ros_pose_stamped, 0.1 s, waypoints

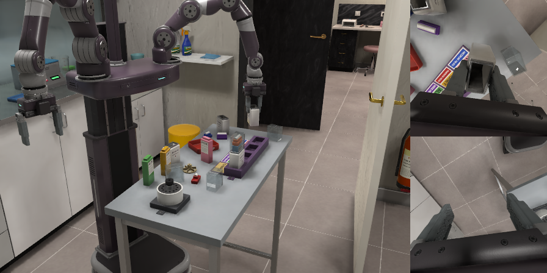R 246 -495 263, 0 0 -100, 0 100 0, 94. L 372 418 149, 0 1 -100, 65 76 0, 39. Base. Camera 1335 -962 696, -62 68 -38, 74 67 -1
right_pose: {position: {x: 0.2457, y: -0.4946, z: 0.2630}, orientation: {x: 0.000, y: -1.000, z: 0.000, w: 0.001}}
right_gripper: {position: 0.0940}
left_pose: {position: {x: 0.3723, y: 0.4178, z: 0.1487}, orientation: {x: -0.349, y: -0.937, z: -0.002, w: 0.002}}
left_gripper: {position: 0.0392}
base: {forward: 0.0000, left: 0.0000, turn_left: 0.000}

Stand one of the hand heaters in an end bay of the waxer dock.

right_pose: {position: {x: 0.2455, y: -0.4946, z: 0.2630}, orientation: {x: 0.000, y: -1.000, z: 0.000, w: 0.001}}
left_pose: {position: {x: 0.4103, y: 0.3890, z: 0.1573}, orientation: {x: -0.457, y: -0.889, z: -0.001, w: -0.001}}
left_gripper: {position: 0.0280}
base: {forward: 0.0000, left: -0.0001, turn_left: 0.000}
